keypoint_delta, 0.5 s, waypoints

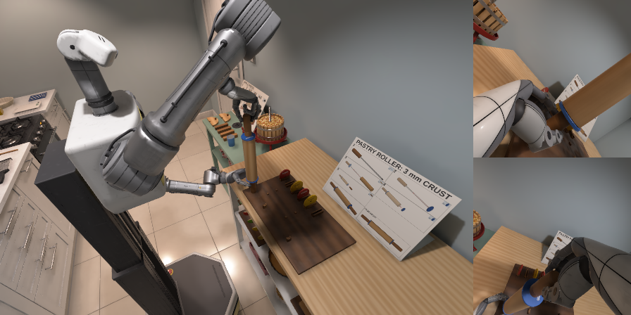R -7 460 810, -1 100 1, 99 1 13, 23, tips 15 29 134, 26 68 135, 7 69 135, -11 45 62. L -8 826 816, 68 -1 -74, -74 2 -68, 24, tips 15 -27 134, 26 -68 135, 7 -68 135, -11 -68 131. Base. Camera 1752, -6 63 78, 99 10 0

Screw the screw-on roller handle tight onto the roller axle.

R499501501526500527476499471t501518495i499493498m500490496r500502498 L499502501512500510491501490t497467488i497518493m499510495r500505498 B500500500
